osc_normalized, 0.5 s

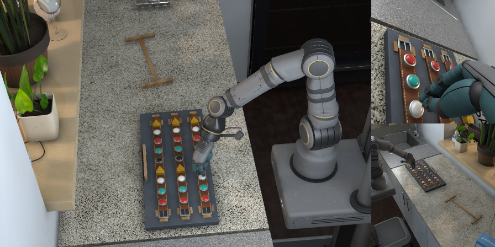R 416 37 61, 0 -1 -100, 69 72 -1, 0, tips 13 41 103, 21 43 105, 5 40 104. Base. Camera 512 1194 1481, -3 -69 -72, -100 7 -3

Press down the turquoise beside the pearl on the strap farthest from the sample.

[-0.009, 0.181, -0.129, -0.004, 0.001, 0.057, 1.00, -0.011, -0.058, 0.024, 0.006, 0.027, 0.016, 0.002, 0.031, 0.013, 0.000, 0.000, 0.000]
